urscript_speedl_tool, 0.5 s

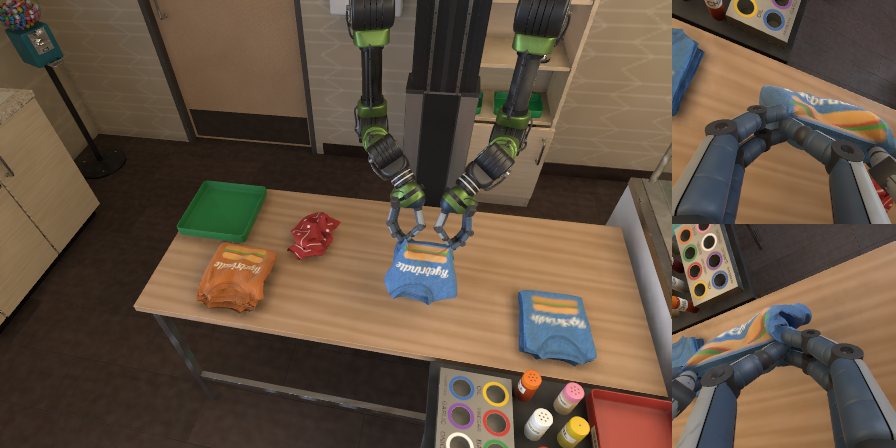R 132 916 798, -7 87 -49, -89 17 43, 0, tips 0 -5 141, 12 6 143, -12 6 144. L 250 915 771, -14 87 -47, -99 -17 -1, 0, tips 0 3 141, 12 -6 144, -12 0 142. Base. Camera 1190, -4 73 68, 100 6 0

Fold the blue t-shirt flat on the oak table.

speedl(in_tool([0.063, -0.020, -0.022, 0.04, 0.15, 0.01]), a=5) # right
rq_move(255) # right
set_thumb([0.000, 0.000, 0.000]) # right
set_index([0.000, 0.000, 0.000]) # right
set_middle([0.000, 0.000, 0.000]) # right
speedl(in_tool([0.063, 0.019, -0.022, -0.05, 0.15, 0.00]), a=5) # left
rq_move(255) # left
set_thumb([0.000, 0.000, 0.000]) # left
set_index([0.000, 0.000, 0.000]) # left
set_middle([0.000, 0.000, 0.000]) # left
set_base([0.000, 0.000, 0.000])
